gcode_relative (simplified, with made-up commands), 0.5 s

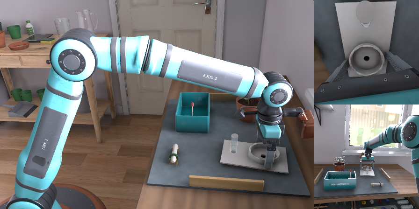R 810 274 36, 0 0 -100, -26 97 0, 110. Camera 779 -525 633, -33 81 -48, 94 35 -6

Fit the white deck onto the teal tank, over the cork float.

G91 G1 X0.0 Y-0.1 Z9.7 A0.2 B-0.4 C0.0 S86.0
